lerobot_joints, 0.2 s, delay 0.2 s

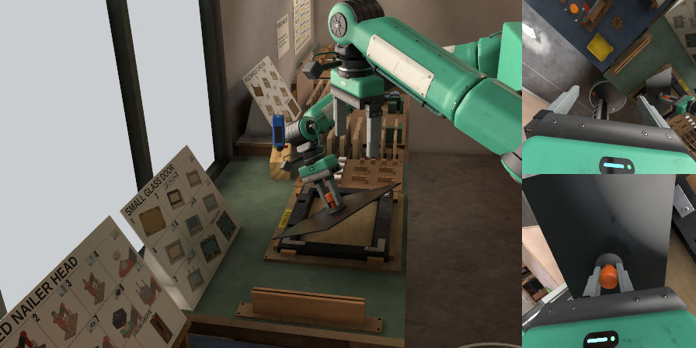R joints 79 13 -97 75 -67 78 -3, 554 43 139, -44 25 -87, 74 -45 -50, 28. L joints 119 74 -92 111 -72 111 -106, 463 422 466, -1 0 -100, 56 -83 0, 110. Torso joints 728. Base. Camera 379 1363 821, 25 -88 -41, -97 -25 -6
{"right_j1.pos": 79.5, "right_j2.pos": 13.3, "right_j3.pos": -97.3, "right_j4.pos": 74.6, "right_j5.pos": -67.0, "right_j6.pos": 78.4, "right_j7.pos": -2.6, "right_grip.pos": 26, "left_j1.pos": 118.7, "left_j2.pos": 73.8, "left_j3.pos": -91.6, "left_j4.pos": 111.2, "left_j5.pos": -72.1, "left_j6.pos": 111.1, "left_j7.pos": -105.5, "left_grip.pos": 100, "t1.pos": 727.9, "forward.pos": 0.0, "left.pos": 0.0, "turn_left.pos": 0.0}

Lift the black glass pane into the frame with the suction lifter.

{"right_j1.pos": 84.1, "right_j2.pos": 18.5, "right_j3.pos": -103.2, "right_j4.pos": 84.4, "right_j5.pos": -76.7, "right_j6.pos": 77.5, "right_j7.pos": -8.4, "right_grip.pos": 0, "left_j1.pos": 118.8, "left_j2.pos": 73.8, "left_j3.pos": -91.6, "left_j4.pos": 111.2, "left_j5.pos": -72.1, "left_j6.pos": 111.2, "left_j7.pos": -105.5, "left_grip.pos": 100, "t1.pos": 727.4, "forward.pos": 0.0, "left.pos": 0.0, "turn_left.pos": 0.0}
